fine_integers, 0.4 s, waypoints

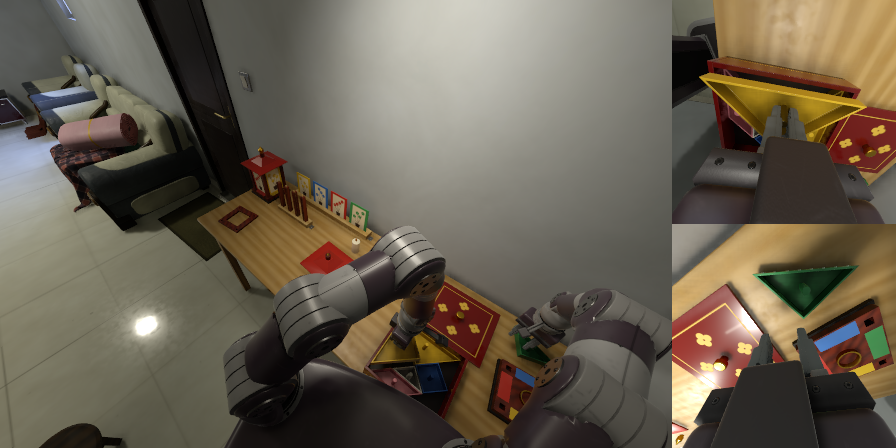R 497 -419 90, 0 1 -100, -61 -79 -1, 37. L 329 -56 117, 0 0 -100, 95 -32 0, 11. Base. Camera 18 29 894, 65 27 -71, 38 -92 0
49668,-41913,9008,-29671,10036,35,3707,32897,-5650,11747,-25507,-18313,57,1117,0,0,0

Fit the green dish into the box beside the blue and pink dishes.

50979,-48205,8174,-29768,9985,-55,3707,32861,-5646,11374,-25499,-18307,60,0,5,-3,2
